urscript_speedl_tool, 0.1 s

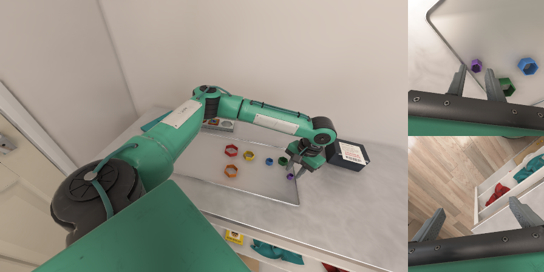R 576 287 -162, 0 100 0, -67 0 74, 110. L 355 501 361, 0 100 0, -47 0 88, 32. Base. Head 48 41. Camera 553, 0 65 76, 100 0 0

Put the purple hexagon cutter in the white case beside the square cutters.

speedl(in_tool([0.000, 0.000, 0.000, 0.00, 0.00, 0.00]), a=5) # right
rq_move(0) # right
speedl(in_tool([-0.008, 0.002, 0.039, 0.00, 0.01, -0.04]), a=5) # left
rq_move(181) # left
set_base([0.000, 0.000, 0.00])
set_head([0.00, 0.00])
